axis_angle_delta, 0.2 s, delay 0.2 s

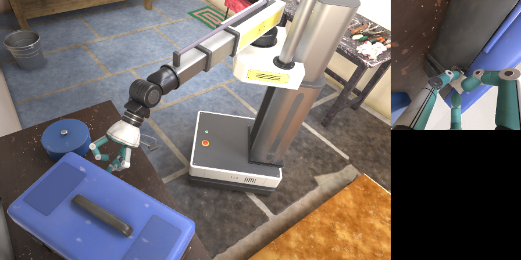R 503 763 122, 30 74 -60, 23 56 80, 9, tips 0 0 147, 16 9 109, -16 9 108. Camera 264 1164 823, 1 -65 -76, -99 -11 9

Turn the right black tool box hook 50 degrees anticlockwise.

position: -1.7 -1.5 0.8; rotation: 0.95 -0.31 0.02 2.2; gripper: 1.0; thumb: 0.0 0.0 0.1; index: 0.0 0.0 0.0; middle: 0.0 0.0 0.0
